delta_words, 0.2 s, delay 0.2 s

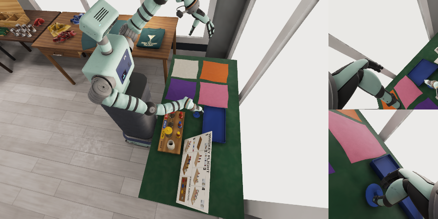R 201 1092 567, 0 100 0, 100 0 -3, 31, tips 13 18 105, 18 61 105, 4 61 105. L 150 469 678, 0 100 0, -97 0 22, 81, tips 13 10 103, 18 -89 104, 3 -90 105. Base. Camera 1129, -5 87 49, 100 6 0

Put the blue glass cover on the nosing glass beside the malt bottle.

R down 14 away 1 tipaway 0 close 1t500499500i500500500m500500500 L right 0 tipaway 0 B500500500
